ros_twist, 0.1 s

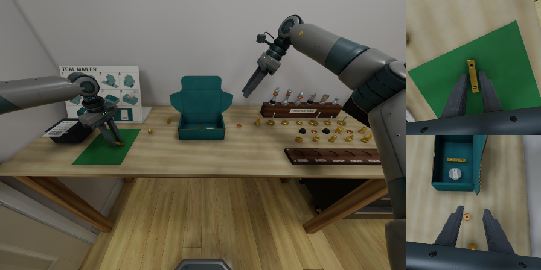R 759 -203 190, 5 43 -90, 99 -12 0, 40. L 597 401 26, 0 0 -100, -96 28 0, 23. Base. Head 0 40. Camera 141 1 451, 76 0 -65, 0 -100 0

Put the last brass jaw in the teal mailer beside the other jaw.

right_twist: {linear: {x: 0.000, y: 0.000, z: 0.000}, angular: {x: 0.00, y: 0.00, z: 0.00}}
right_gripper: {position: 0.040}
left_twist: {linear: {x: -0.001, y: 0.002, z: -0.007}, angular: {x: 0.00, y: 0.00, z: 0.00}}
left_gripper: {position: 0.020}
cmd_vel: {linear: {x: 0.000, y: 0.000}, angular: {z: 0.00}}
head: {pan: 0.00, tilt: 0.00}
